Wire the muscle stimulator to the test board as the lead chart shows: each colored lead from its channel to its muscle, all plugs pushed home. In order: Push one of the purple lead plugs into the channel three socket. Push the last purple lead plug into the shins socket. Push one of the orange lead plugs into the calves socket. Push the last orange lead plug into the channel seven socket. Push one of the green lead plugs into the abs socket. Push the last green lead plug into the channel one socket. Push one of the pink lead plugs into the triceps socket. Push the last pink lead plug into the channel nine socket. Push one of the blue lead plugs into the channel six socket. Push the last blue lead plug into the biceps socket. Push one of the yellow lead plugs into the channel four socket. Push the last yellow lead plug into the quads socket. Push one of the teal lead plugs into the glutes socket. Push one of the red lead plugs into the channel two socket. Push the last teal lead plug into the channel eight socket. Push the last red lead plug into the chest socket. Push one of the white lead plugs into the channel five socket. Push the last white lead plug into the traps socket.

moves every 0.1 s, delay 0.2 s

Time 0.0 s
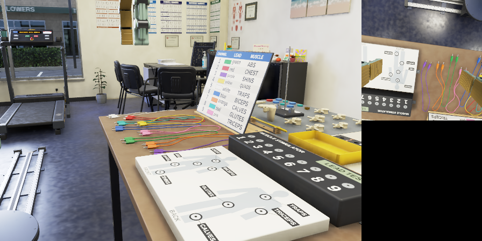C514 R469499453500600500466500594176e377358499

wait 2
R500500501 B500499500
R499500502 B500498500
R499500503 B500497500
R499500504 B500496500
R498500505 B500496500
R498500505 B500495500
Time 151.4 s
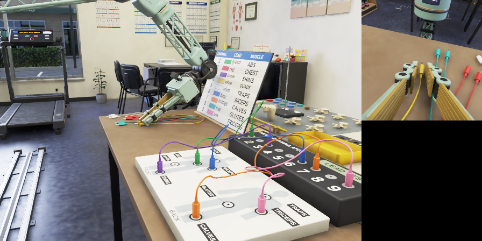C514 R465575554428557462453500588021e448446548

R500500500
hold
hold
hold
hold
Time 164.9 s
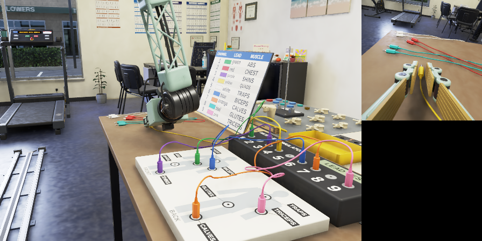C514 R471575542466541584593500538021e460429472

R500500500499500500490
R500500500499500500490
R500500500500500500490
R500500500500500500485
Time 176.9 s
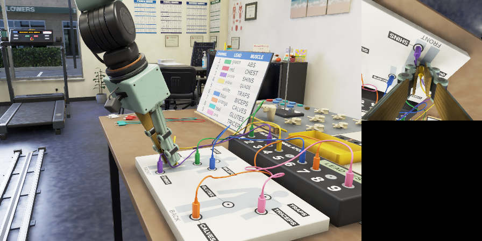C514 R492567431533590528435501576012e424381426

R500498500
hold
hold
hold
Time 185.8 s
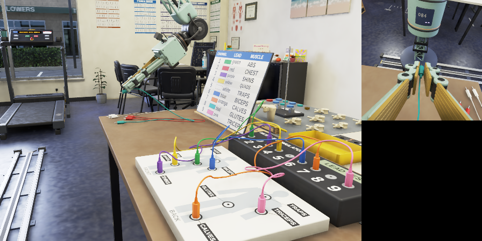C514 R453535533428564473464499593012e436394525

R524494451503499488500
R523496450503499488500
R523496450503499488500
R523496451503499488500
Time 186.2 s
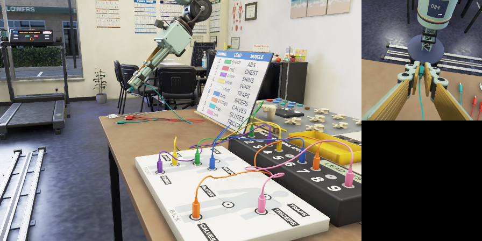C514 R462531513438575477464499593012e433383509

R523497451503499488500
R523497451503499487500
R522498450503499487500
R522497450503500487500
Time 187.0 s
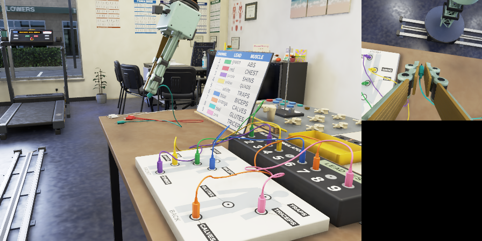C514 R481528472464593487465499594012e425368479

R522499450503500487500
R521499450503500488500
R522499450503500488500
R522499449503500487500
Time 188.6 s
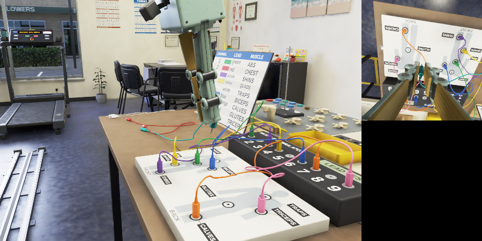C514 R515532391524596511465498594012e416374420

R504547486502501489500
R501542493501501492500
R499535498
R499524500
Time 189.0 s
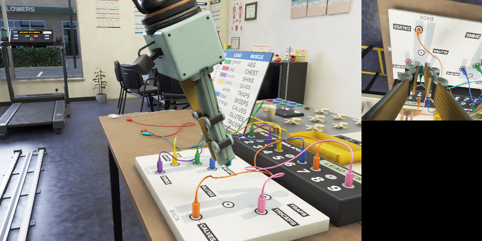C514 R518550382538591515465499594012e419386409

R500516501
R500508501
hold
hold
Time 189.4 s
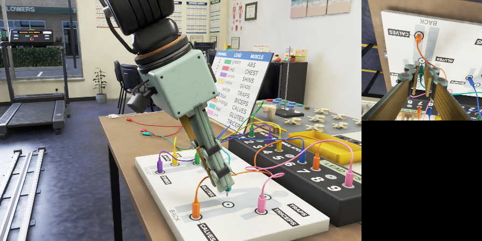C514 R518559382540590515466500594012e422390407

hold
R501503500
R502506501
R502507501
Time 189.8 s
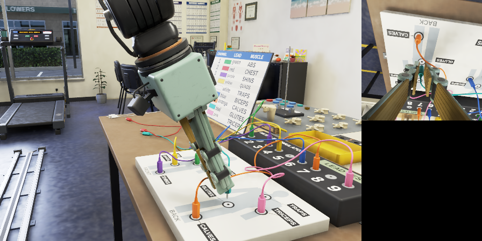C514 R518560382540591514466500594012e422390408

R501506501
R500505500
R500505500
R500504500
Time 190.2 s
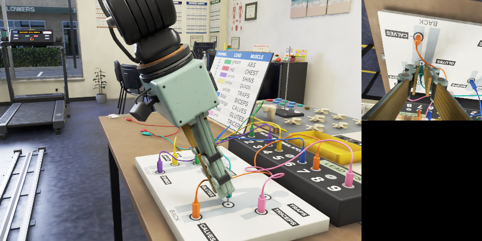C514 R519562382540591515466500594012e423392407

R500504500
hold
hold
hold
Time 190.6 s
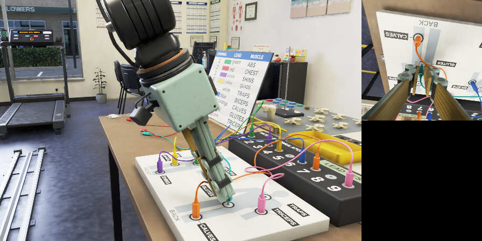C514 R519564382540590515466500594012e424393407

R500505500
R499508500
R499510500
R499509500
R499510500
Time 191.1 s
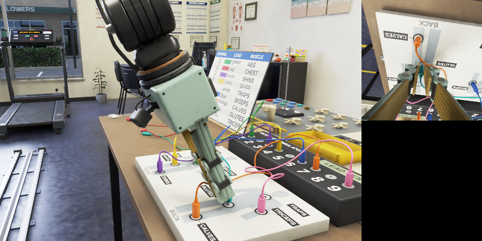C514 R519565382540590515466500594012e424394406

R499511500
R499509500500500501500
hold
hold
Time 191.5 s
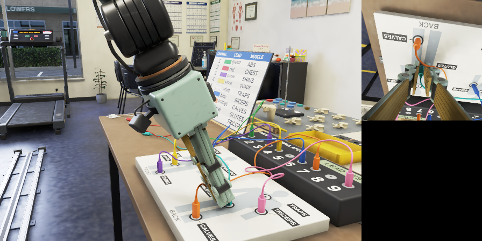C514 R519566382541590515466500594012e424395406

R499503500
R500501500500500501510
R500501500500500501508
hold
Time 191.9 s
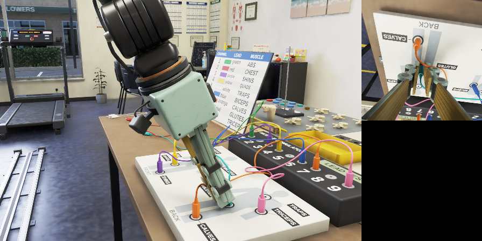C514 R519566382541590515466500594012e424395406

hold
R499498500
R497492499
R493484497
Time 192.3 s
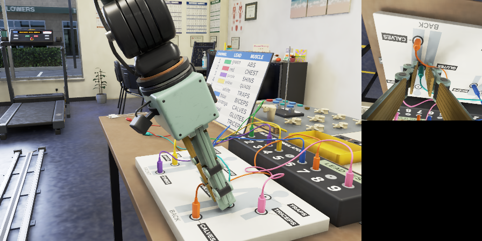C514 R519567382540590515466499594021e424395406

R487472495
R483461495
R478455502
R476459513500500502500
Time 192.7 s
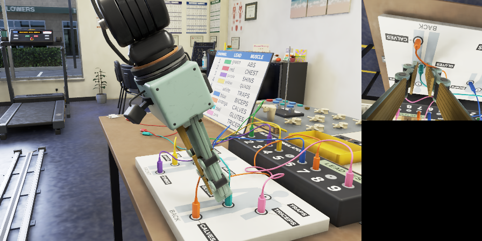C514 R515558381541590515466500594021e418386407

R477470530500501505500
R480481543501502509500
R484492547501503513500
R488498544501504515500
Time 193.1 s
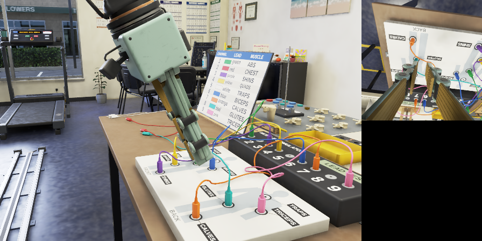C514 R506544386540591514467500594021e411374412

R490501543500504516500
R490502547500504518500
R489502551500505519500
R489504553500506520500
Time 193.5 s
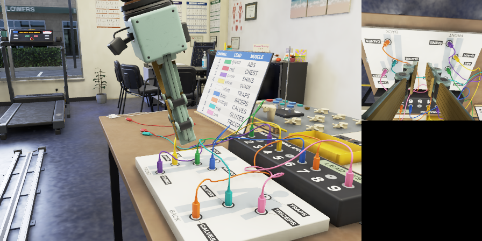C514 R500542406522597512474494596021e415369429

R489505554500506520500
R489505555501506520500
R488505555501506520500
R488505554501506520500
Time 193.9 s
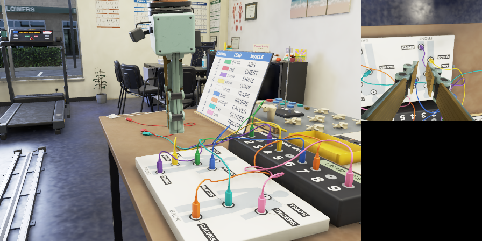C514 R496543425501599511484489598021e421371440

R488506555501506520500
R489506555501506520500
R488506555501506520500
R488506555502506520500
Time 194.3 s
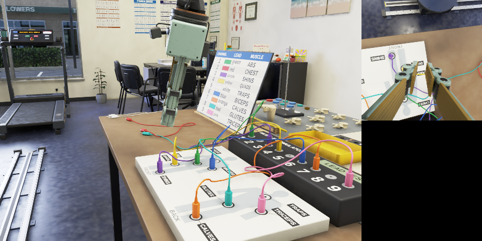C514 R491544450473595512498486599021e433381456

R488507555502506520500
R488507555502507520500
R488508554502507520503
R487508554502507520500
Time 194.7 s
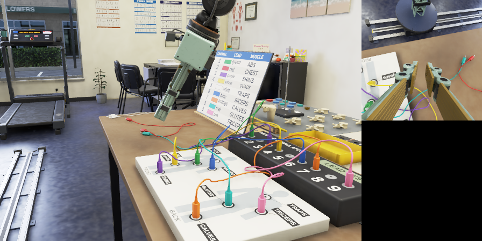C514 R486546472450585516509487599021e444395468

R487510554502507520500
R486512554502507520500
R487515552502507520500
R488520548502507520500
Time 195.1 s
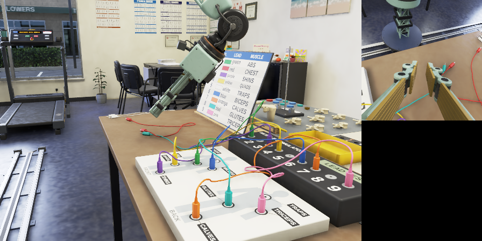C514 R481549494431570521521492597024e453412478

R490524540502507519500
R492527529502507516500
R495526518502506513500
R497521510502504508500
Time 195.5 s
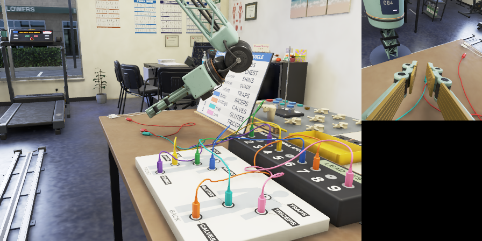C514 R476557512418551527530498595024e461435486

R498514506
R498507503
hold
hold
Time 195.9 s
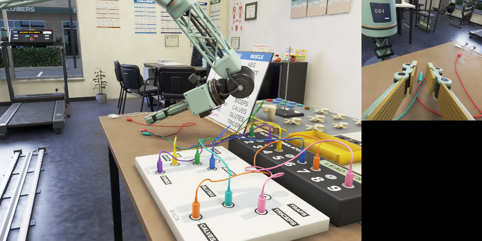C514 R475565516415542531534500594024e464445486

hold
R499500502500503499500
R497500504499506499500
R495500505498510498500
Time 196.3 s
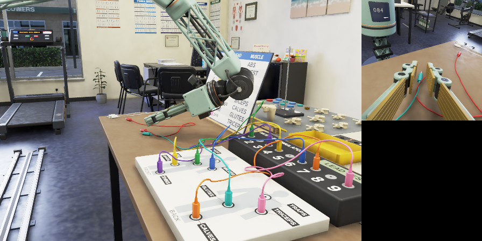C514 R475565517415542531534500594024e464445486

R496500505497513496500
R495499505497516495500
R495499505497517495500
R494500504497518495500
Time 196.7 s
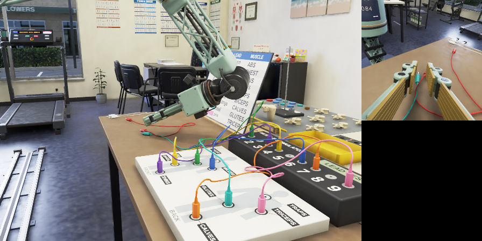C514 R473565519422546542548501588024e462435481

R495500505497517495500
R494499506497517495500
R494500506497517495500
R494499505497514496500
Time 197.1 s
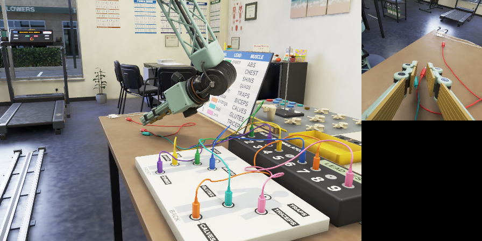C514 R471565521436552557567501574024e458422474

R495500505497511497500
R496500506498506498500
R497500505
R499500503
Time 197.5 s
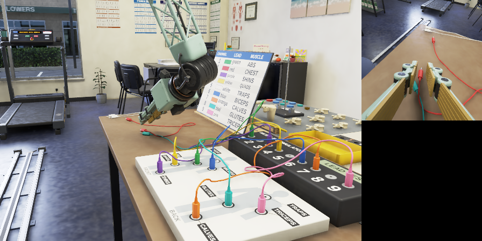C514 R468566523450556566580500560024e454414471

hold
hold
hold
R499506502500500500497
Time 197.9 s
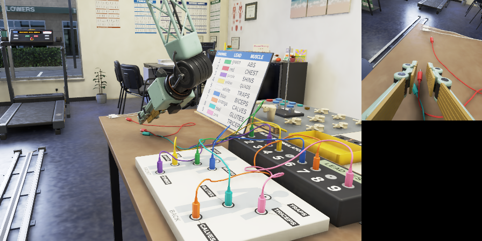C514 R467565524451557566580500560024e454413471

R498511503
R498517503500499500500
R499518502
R499515501
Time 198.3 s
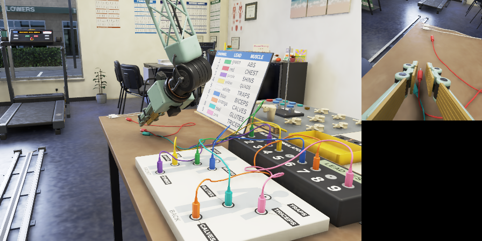C514 R467569525451557566580500560021e455416472

R499510500
R500504500
hold
hold
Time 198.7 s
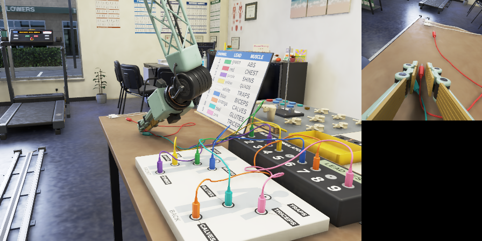C514 R467574526450557566580500560021e457420472

R500500500499500500479
hold
hold
hold
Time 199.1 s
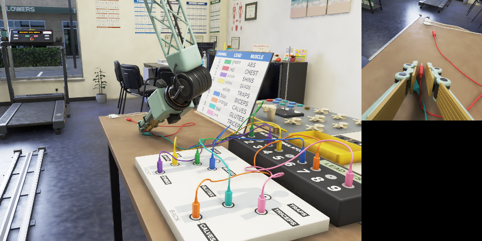C514 R467574526450557565580500560018e457420472

hold
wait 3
R501492499
R503483498
R505470496500499499500
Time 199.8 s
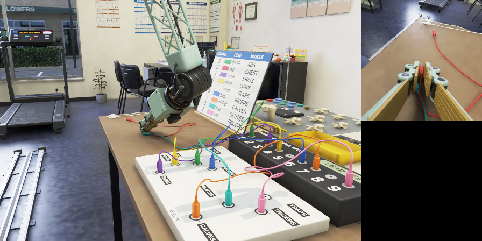C514 R467574526450557565580500560012e456419472

R506461495500498497500
R509454493499494494500
R512452492498491490500
R517455490497489488500
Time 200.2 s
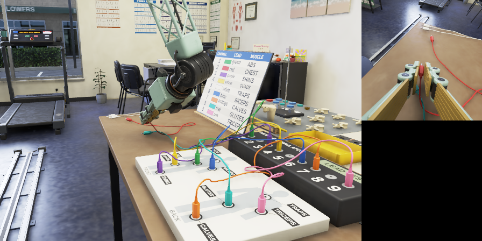C514 R469561524452559564579497561012e450405472

R520457488497488486500
R525462484497488486500
R528468481497488485500
R531476478497488485500
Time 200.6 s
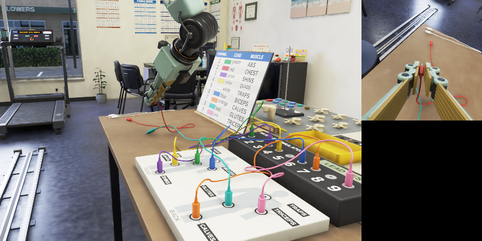C514 R476542519455571555567486573012e440388475

R533482476497488485500
R534488475496488485500
R535492474496488484500
R535496474496488483500
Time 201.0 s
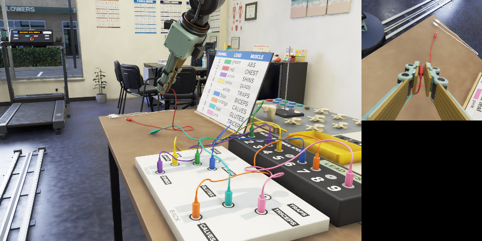C514 R487533511462580546552477582012e436382474

R534498474496489483500
R534499474496489483500
R534498473496489483500
R534498472495489483500
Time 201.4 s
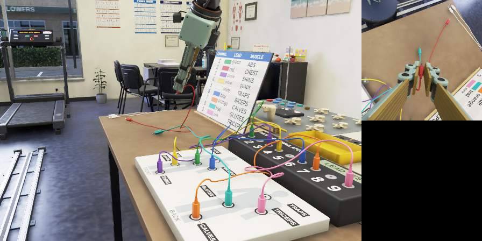C514 R503530499474590536529471591012e434379472

R534498472495489482500
R533499473496489482500
R533500473496489483500
R533501472496489483500
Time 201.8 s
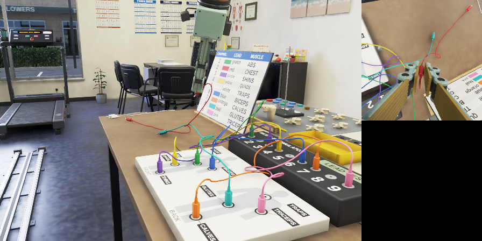C514 R515529489488595530510471595012e432377470

R532501472496489483500
R532501471496489482500
R532502472496489482500
R532504471496489482500
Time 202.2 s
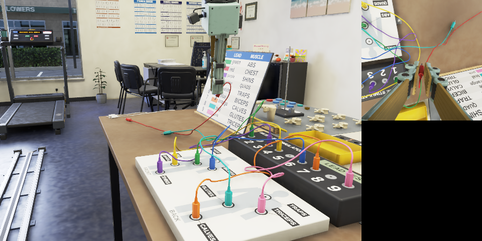C514 R530529476506597525485477596012e431376465

R532507471496489483500
R531513472497489483500
R530520473497489483500
R524529476497490483500
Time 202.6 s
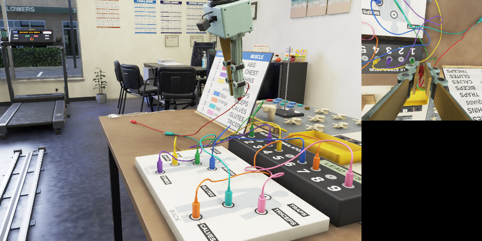C514 R543531465524594523464487592012e432379459

R517534482498492486500
R509536489498496490500
R503533496
R499525499499500498500
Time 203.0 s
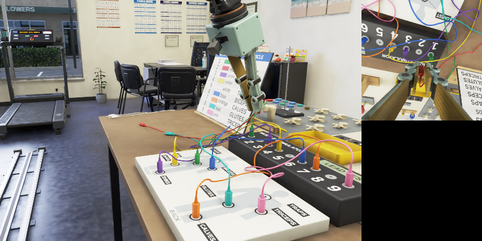C514 R552542456538589524450498587012e437386452

R499517500
R499508500
hold
hold
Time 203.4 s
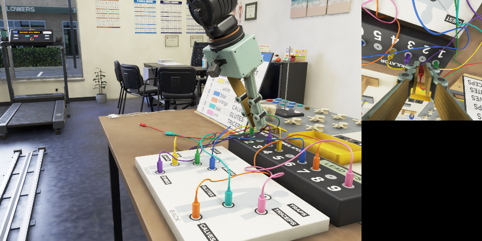C514 R552551456541588524450500586012e439390452

hold
hold
hold
hold
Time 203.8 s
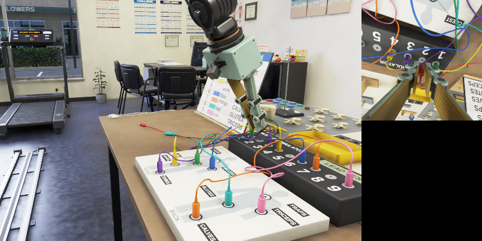C514 R552551456540588524450500586012e439390452

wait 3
R500495500
R500490500
R500484500
R500482500
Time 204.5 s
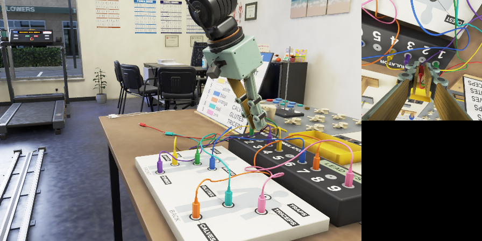C514 R552549456541588524450500586012e438389452

R500485500
R500489500
hold
R500499500
